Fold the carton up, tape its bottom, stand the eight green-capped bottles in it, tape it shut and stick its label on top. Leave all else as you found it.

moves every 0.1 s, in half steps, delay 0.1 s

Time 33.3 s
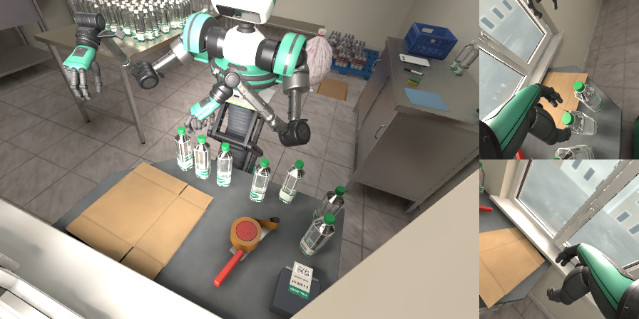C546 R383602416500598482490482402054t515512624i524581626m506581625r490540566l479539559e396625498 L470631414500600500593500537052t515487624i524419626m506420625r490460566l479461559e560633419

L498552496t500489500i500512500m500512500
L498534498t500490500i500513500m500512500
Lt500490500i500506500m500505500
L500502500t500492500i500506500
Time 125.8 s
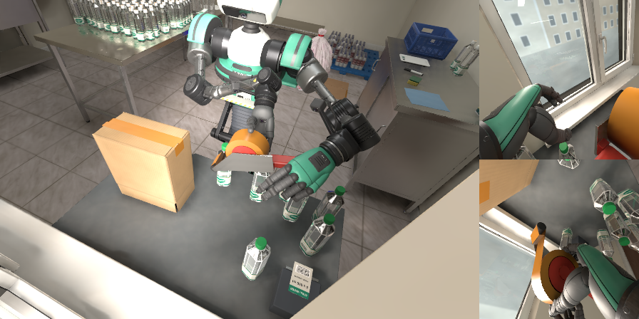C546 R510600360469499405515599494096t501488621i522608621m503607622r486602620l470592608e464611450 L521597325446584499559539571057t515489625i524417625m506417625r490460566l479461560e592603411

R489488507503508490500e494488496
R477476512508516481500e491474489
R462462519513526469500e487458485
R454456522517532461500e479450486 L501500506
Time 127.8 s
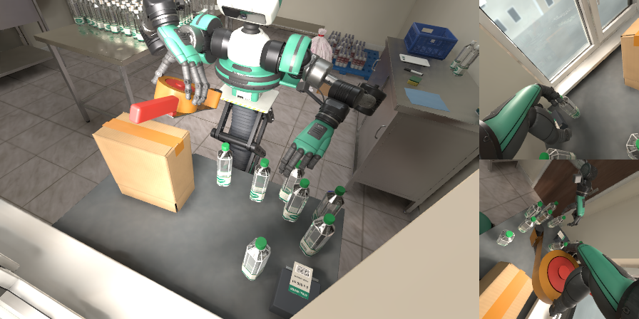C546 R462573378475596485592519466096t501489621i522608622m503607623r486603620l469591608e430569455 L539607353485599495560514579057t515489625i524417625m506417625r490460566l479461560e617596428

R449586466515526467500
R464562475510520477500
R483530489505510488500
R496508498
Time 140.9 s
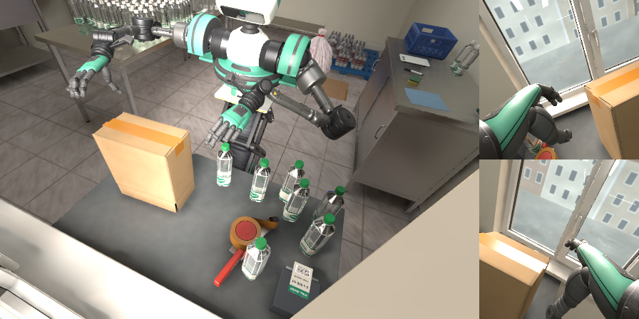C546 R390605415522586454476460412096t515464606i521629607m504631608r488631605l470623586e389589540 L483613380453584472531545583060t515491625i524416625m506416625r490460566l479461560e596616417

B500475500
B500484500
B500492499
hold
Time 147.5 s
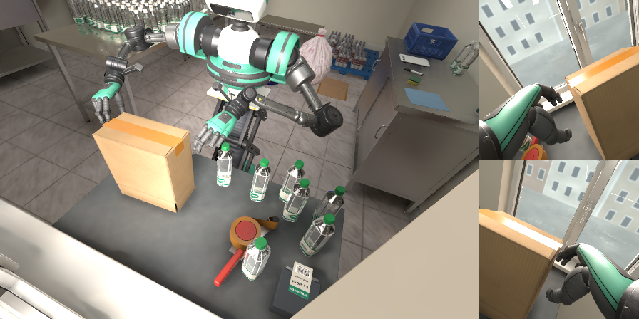C546 R396627412522586455477459412060t515509624i524584626m506584625r490540566l478539560e379601540 L476623386458587476539542582054t515487624i524418625m506418625r490460566l479461559e587619424

L548398530507542458500t500502500i500500501m501500500l500500501
L549396534510546455500i500499500
L545416538508554456500i500499500m500499500
L537450539507560462500r500501500
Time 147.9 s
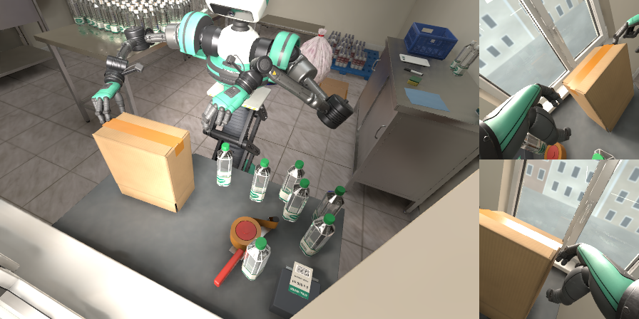C546 R397627412522586455477459412060t515509624i524584626m506584625r490540566l478539560e379601540 L486604393480597489570522567054t515487624i524419626m507419625r490459566l479461560e589605419

L525504536504564472500
L513548535503566482500
L507576533503568488500e519522518
L505582533505568490500
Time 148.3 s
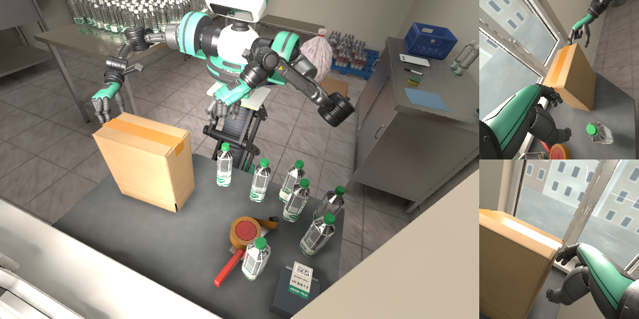C546 R396627412522586455477459412060t515509624i524584626m506584625r490540566l478539560e379601540 L491607400494600496595507530054t515488624i524419625m506419625r490460566l479461560e588602418

L504578528505562492500
L502574526503554492500
L501568518500536496500
L501564510500520498500
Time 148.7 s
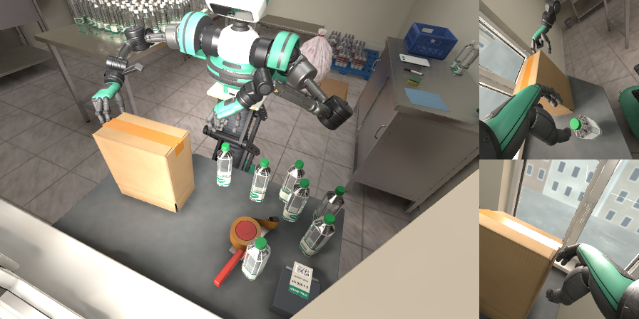C546 R396627412522586455477459412060t515509624i524584626m506584625r490540566l478539560e379601540 L492622406499600499600500490054t515488624i524419625m506419625r490460566l479461560e590607421

L502542504
L502518500
hold
hold
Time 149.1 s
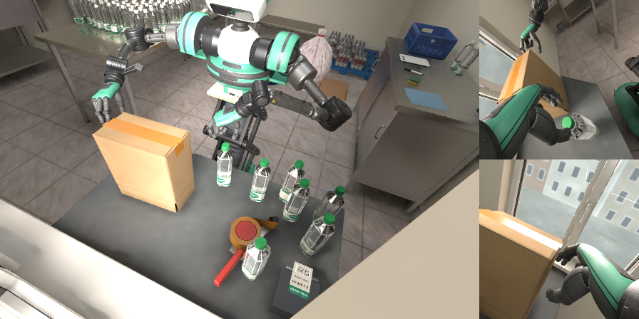C546 R396627412522586455477459412060t515509624i524584626m506584625r490540566l478539560e379601540 L492630407500600500599500485054t515488624i524419625m506419625r490460566l479461560e591610422

hold
L502520496t500494500i500506500m500505500
L505542492t500488500i500511500m500511500
L507556491t500488500i500512500m500512500
L507552491t500489500i500513500m500512500
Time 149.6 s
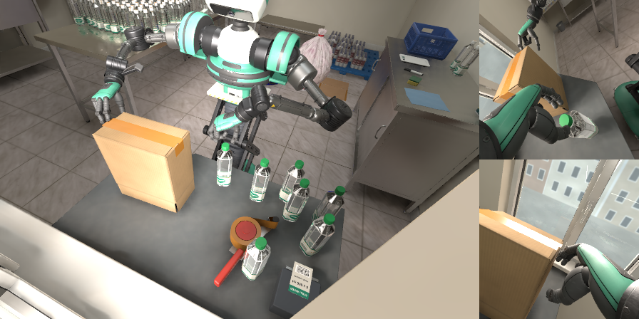C546 R396627412522586455477459412060t515509624i524584626m506584625r490540566l478539560e379601540 L492635406500600500599500485039t515480624i524426626m506426625r490460566l479461560e592611423

L504534494t500491500i500511500m500511500
Lt500504500i500506500m500505500
Lt500496499i499503499m500502499l500500499
Lt502480494i498508497m500507496r500499498l500500498
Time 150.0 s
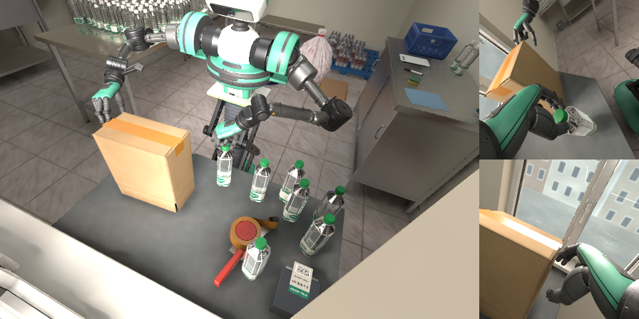C546 R397627413522586455477459412060t515509624i524584626m506584625r490540566l478539560e379601540 L493640405500600500599500485026t515477625i524437626m506435626r490460566l479461560e593612425

Lt503465487i498514495m499513494r500500497l501500497
Lt504467487i498515494m499515493r500500497
Lt502476492i498512496m499511496r500500497l501499497
Lt502477492r500500497
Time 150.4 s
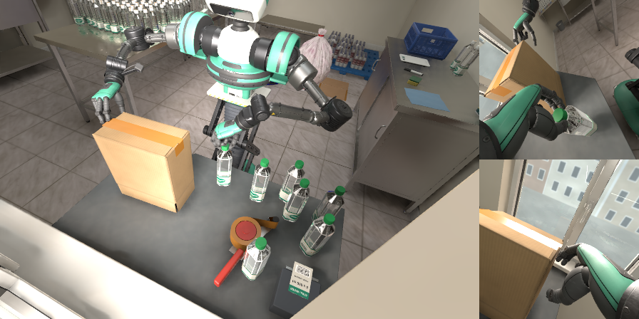C546 R397627412522586455477459412060t515509624i524584626m506584625r490540566l478539560e379601540 L493641405500600500599500485021t515472624i524437625m506435625r490460563l479461557e593612425

Lr500500497l501500498
L500494500r500500497l500500498
L500472498
L505448488t502475491i498513495m501512495r500499497l500500498
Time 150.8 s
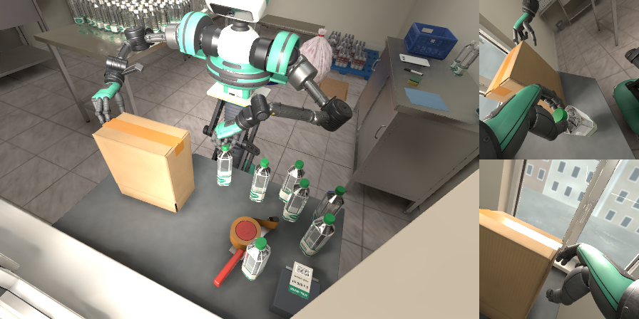C546 R396627412522586455477459412060t515509624i524584626m506584625r490540566l478539560e379601540 L493640405500600500599500485021t515472624i523437625m505435625r491460560l479460554e593612425

L526444456t503472489i498515495m500514494l500499498
L549458422t503468487i498517494m500516493
L565476397t503467486i498517493m499517492r499499499
L567488389t503464485i497520493m500520492r499499499l500499499
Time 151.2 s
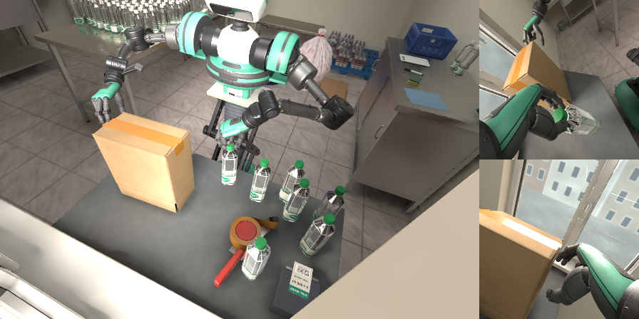C546 R396627413522586454477459412060t515509624i524584626m506584625r490540566l478539560e379601540 L499632394500600500599500485021t515472624i524437625m506435625r491459557l479459552e593610424

L565498393m500520491
L558506402e489492489
L537524437t503466486i496517494m499519492r500499499
L516544473t503469488i496515494m499517492
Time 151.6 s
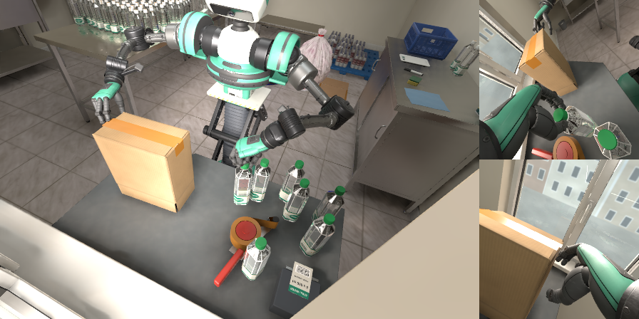C546 R396627412522586455477459412060t515509624i524584626m506584625r490540566l478539560e379601540 L512632373499600500599501485020t515472624i525439625m507435625r490458557l478458551e592608423

L502546496t503471490i496514495m499516493r500499499
L500532502t503473491i497513495m499515494
L500514502t503474491
Lt503475492i498512496m499514494
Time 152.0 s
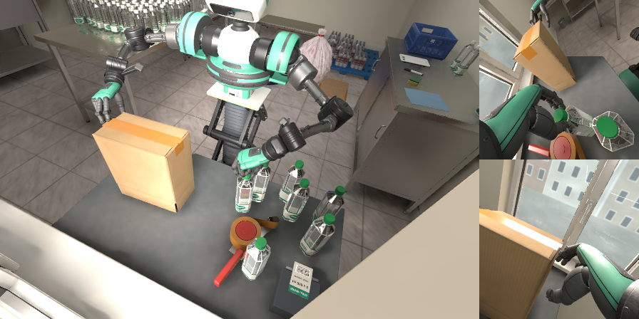C546 R397627412522586455477459412060t515509624i524584626m506584625r490540566l478539560e379601540 L512640372499600500599501485021t514472624i524439626m506435626r490457556l478458551e592610423

Lt503476492i497511496
hold
Lt504475491i497512496
R496500500500502500500 L500506500t502487497i499506498m500507497
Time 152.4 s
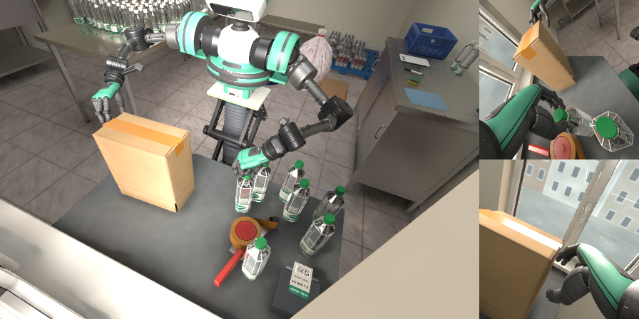C546 R396627413522586455477459412060t515509624i524584626m506584625r490540566l478539560e379601540 L512640372500600500599500485021t515472624i524438625m506435626r490457556l478458551e592610424

R488502499496506500500 Lt499500500i501500500m501500500
R484502499492508499500 Lt499501500i500499500m500499500
R484502497492508501500 Lt500501500i500499500m500498500
R488502497494506501500 Lt500501500i500498500m500498500
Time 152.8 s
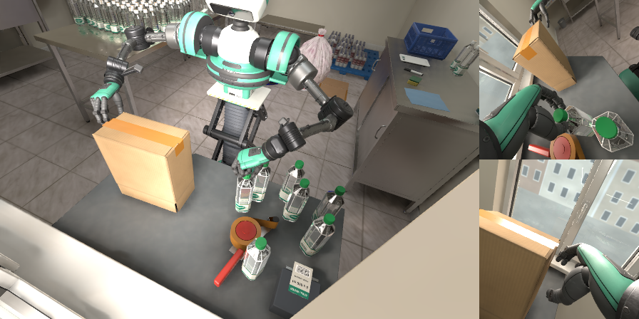C546 R394628412520585451473457414060t515509624i524584626m506584625r490540566l478539560e379600541 L512641372500600500599500485024t515475624i525437626m506434626r490457556l478458551e592610424

Lt500502500i500497500m500497500
L500486500t500507500i500489500m500492500r500500503l500501501
L500460500t500514499i499484499m500488499r500501504l501502505
L494436501500494502500t500517499i499482499m500485499r500502507l500501504
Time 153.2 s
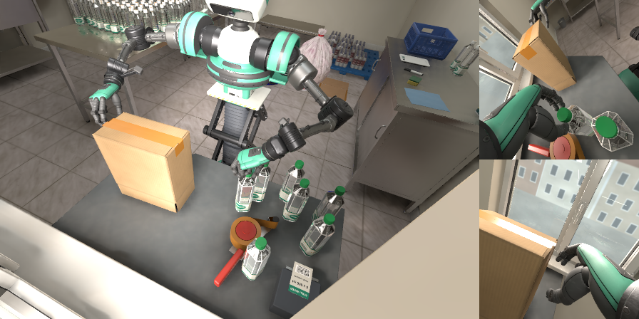C546 R393628412518584449472455415060t515509624i524584626m506584625r490540566l478539560e379600541 L513639372500600500599500485036t515479625i525430626m506428626r490458557l478459552e592610424

L486430505501486506500t500510500i499489500l500501503
L473440510503472512500m500494500r500500504l500500502
L457458514503456518500t501499500r500500502
L446472520504444522500r500500502l500500502
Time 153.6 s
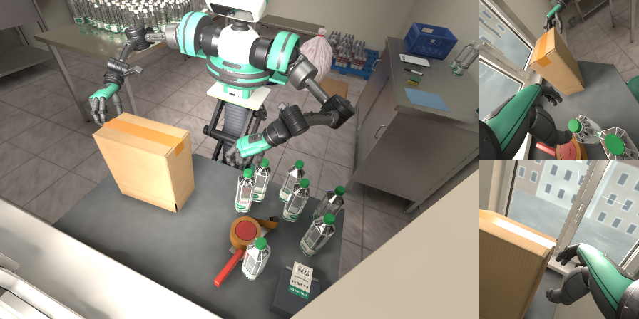C546 R393628412518584449472455415060t515509624i524584626m506584625r490540566l478539560e379600541 L508627373494600501600506498062t514492624i524415626m506415625r490459563l478460556e592607423

L440474523504438526500
L438474525504434528500r500500502l500500502
L436474525506434529500
L436476527506434529500l501500501
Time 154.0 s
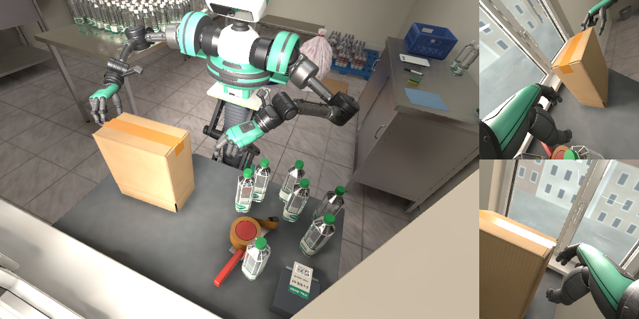C546 R393628412518584449472455415060t515509624i524584626m506584625r490540566l478539560e379600541 L494621378475597496586524545061t515491624i524415626m506415625r490459566l478460559e598607427

L436474527506434529500
L434474527504434528500
L434474525504434528500l500501501
L438478521504438526500e419548465
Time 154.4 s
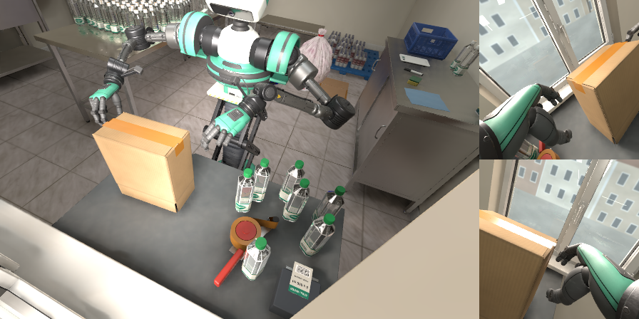C546 R393628412518584449472455415060t515509624i524584626m506584625r490540566l478539560e379600541 L482617382462592487557534574061t515491624i524415626m506415625r490459566l479460559e595610426

L444486519504446524500
L457508514503460516500
L469540511501478508500
L479562506500492502500
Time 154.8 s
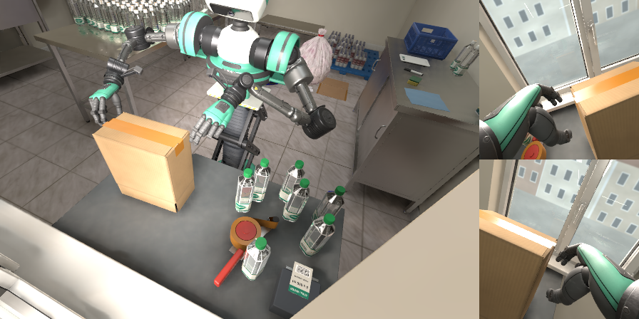C546 R393628412518584449472455415060t515509624i524584626m506584625r490540566l478539560e379600541 L472616386456586475525538589061t515491624i524415626m506415625r490459566l478461560e579619420

L483568507
L490550505
L494526503
hold
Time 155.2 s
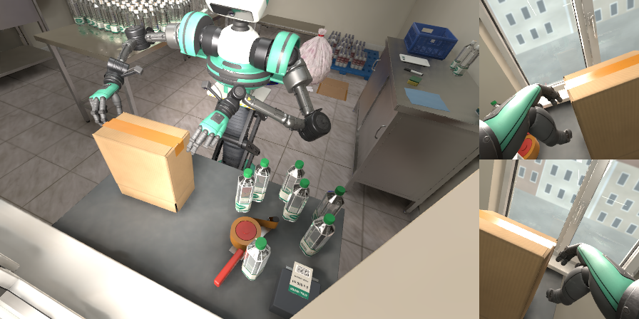C546 R393628412518584449472455415060t515509624i524584626m506584625r490540566l478539560e379600541 L469627387455586475523538589061t515491624i524415626m506415625r490459566l478461560e577625423

L500500500
hold
R502500500
R510500499 L492500503
R520500496 L483500509
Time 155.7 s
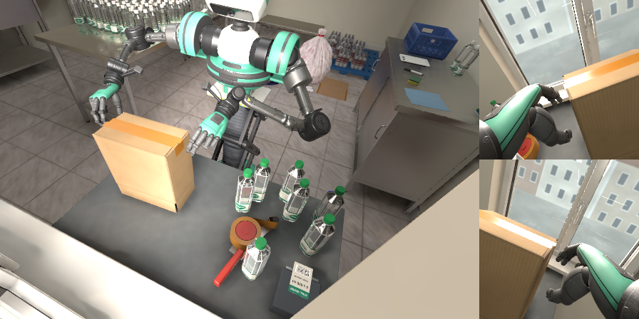C546 R393628412518584449472455415060t515509624i524584626m506584625r490540566l478539560e379600541 L469627387456586475523538589061t515491624i524415626m506415625r490459566l478461560e577626423

R525500494 L477498510
R523498492 L477496506
R506492474506500497500 L479494484506500499500e473492484
R490486453515502493500 L480488456514500495500
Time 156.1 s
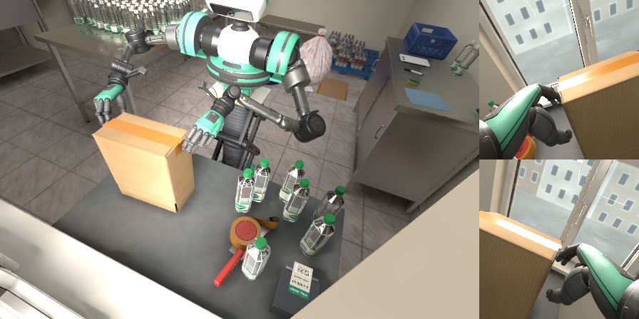C546 R397628410518584449472455415060t515509624i523584626m506584625r490540566l478539560e380603540 L464627388456586475523538589061t515491624i523415626m506415625r490459566l478461560e573627422

R478482430521502492500 L472482425521502494500
R469482415523502492500 L464480407523504494500
R464488407521504494500 L459486394521504494500
R460496404517506493500i501500500 L453494390516506495500
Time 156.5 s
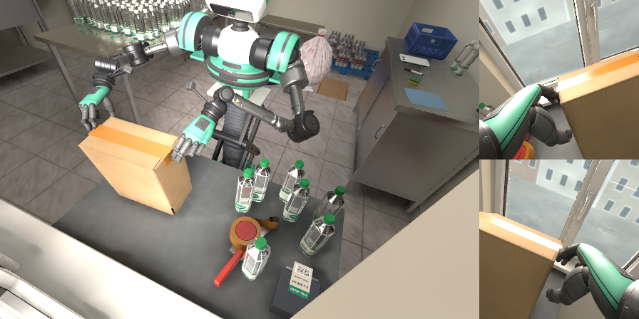C546 R393624397523589461468469410060t515509624i523584626m506584625r490540566l478539560e381612522 L459624374459591488526524593061t515491624i523415626m506415625r490459566l478461560e564623417

R456508406508506497500 L449504389508506497500e430466478
R451518410502506500500 L445516393502508500500e429468484
R451530412500508502500 L444528397500506500500e427472490
R451538412i501500500 L446536399498506502500i502501499e420474495
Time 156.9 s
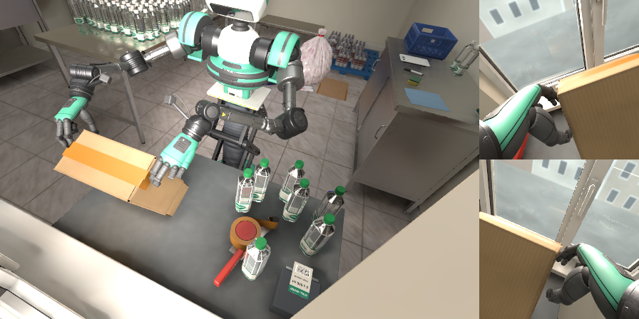C546 R384626378523591465464474410060t515509624i523585625m506584625r490540566l478539560e385614500 L449625352461592495531518594061t515491624i523415626m506415625r490459566l478461560e550616412

R455544414500506500500i502500500 L450544406e418472499
R462548427 L457552418498502502500t501499501i501501500
R483566466 L477568464
R501582506i502499500 L497580508
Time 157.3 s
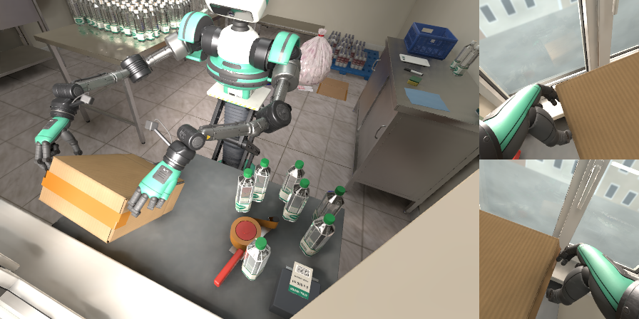C546 R375635363522591465461476411061t515509624i523585625m506584625r490540566l478539560e394611483 L440634334461592497533517593062t515492624i524415625m506415625r490459566l478461560e534610412

R515592533498500502500 L511592537496500500500t501498500
R519590538 L513592541t500498500
R519590536e494540546 L513592539t500495500i501503500m500503500r500500499l501499499
R517592536i503500500 L513594539t500491500i501505500m500505500r500500497l501500497
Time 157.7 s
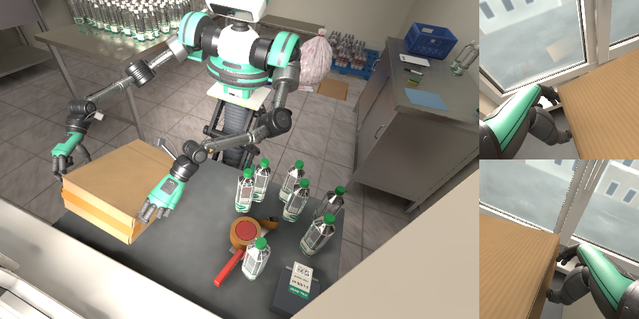C546 R377652368521591464461474412060t515509624i523584625m506584625r490540566l478539560e394619488 L442652340461592496533518593060t515491625i523416625m506415625r490459566l478461560e537618414

R517594536 L513594539t500501500i501499500m500500501r500501500l501500500
R515590535 L513588539m500498500l500500501
R512566523 L508564527i502495500
R507542511 L503544514
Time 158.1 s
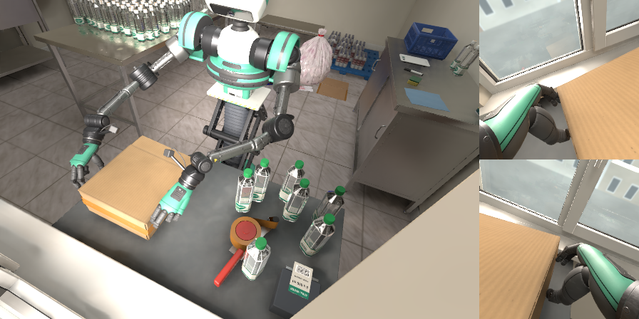C546 R380671375522591464461474412060t515509624i525583625m506584625r490540566l478539560e395627497 L445670347461592496533518593059t515490625i523416625m506416625r490460566l479461559e543629420

R502528502i501501500 L500530504i502498500
R498526502 L502526502
R483514509 L517514493e514498497
R472502524i500501500 L535502495i501501501
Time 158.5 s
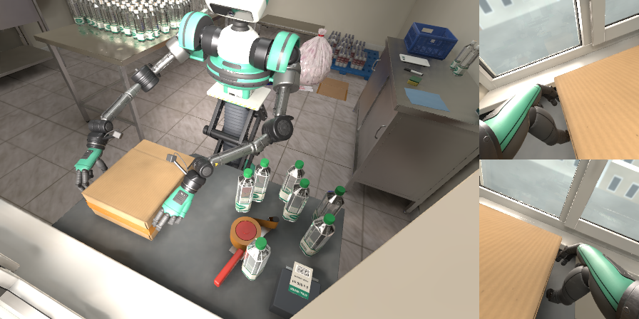C546 R380675375522591464461474412060t515509624i525584625m506584625r490540566l478539560e396628496 L445675347461592496533518593061t515491625i524414625m506416625r490460566l479461560e542631421

R486494553 L546494524i500501500
R517494580i498500500 L547494568i499502500
R538494597 L544494596
R544494600 L542494602
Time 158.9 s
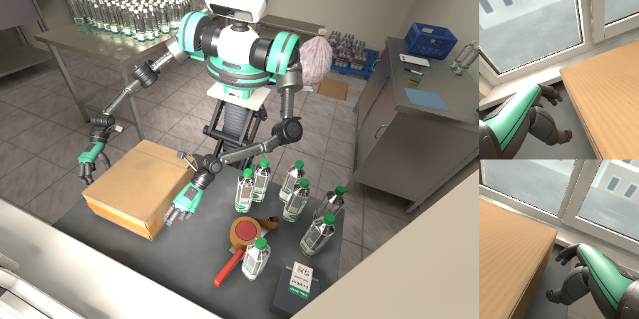C546 R380675386522591464461474412060t515509624i524585625m506584625r490540566l478539560e392629506 L453674354461592496533518593061t515491625i524415625m506416625r490460566l479461560e552633422

R544494598500500500500e477482602 L542496600e576518532
R544496596 L542498598e574512532
R544496596 L542498598e569508534
R541498592 L538496593
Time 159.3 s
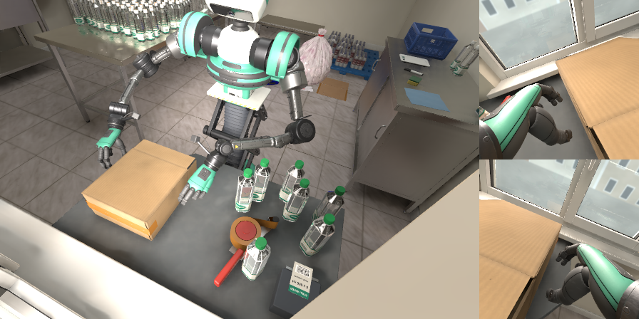C546 R388674406521591464461474412060t515509624i524584625m506584625r490540566l478539560e388627527 L462673374461592495533519593061t515491625i524415625m506416625r490460566l479461560e568637429

R527498560500498500500 L525496560
R512500525 L512498525
R502500502 L502502502
hold
